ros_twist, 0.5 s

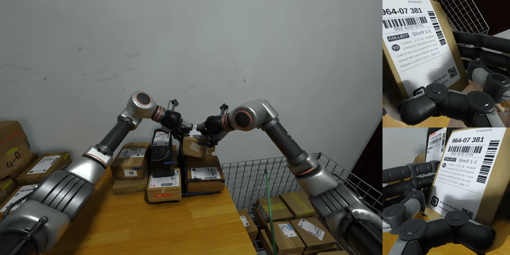R 701 -129 319, 66 51 -56, 8 -78 -62, 37, tips 0 25 98, 23 79 144, 0 79 145, -23 79 144. L 706 -115 318, 1 -83 -55, -66 -42 62, 37, tips 0 -24 98, 23 -79 144, 0 -79 145, -23 -79 144. Base. Camera 141 -14 637, 88 -14 -46, -15 -99 0

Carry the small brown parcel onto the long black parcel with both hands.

right_twist: {linear: {x: 0.003, y: 0.003, z: 0.029}, angular: {x: 0.00, y: 0.00, z: 0.00}}
right_gripper: {position: 0.021}
right_thumb: {thumb_x: 0.000, thumb_y: 0.000, thumb_z: 0.000}
right_index: {index_x: 0.000, index_y: 0.000, index_z: 0.000}
right_middle: {middle_x: 0.000, middle_y: 0.000, middle_z: 0.000}
right_ring: {ring_x: 0.000, ring_y: 0.000, ring_z: 0.000}
left_twist: {linear: {x: 0.004, y: 0.005, z: 0.028}, angular: {x: 0.00, y: 0.00, z: 0.00}}
left_gripper: {position: 0.022}
left_thumb: {thumb_x: 0.000, thumb_y: 0.000, thumb_z: 0.000}
left_index: {index_x: 0.000, index_y: 0.000, index_z: 0.000}
left_middle: {middle_x: 0.000, middle_y: 0.000, middle_z: 0.000}
left_ring: {ring_x: 0.000, ring_y: 0.000, ring_z: 0.000}
cmd_vel: {linear: {x: 0.000, y: 0.000}, angular: {z: 0.000}}
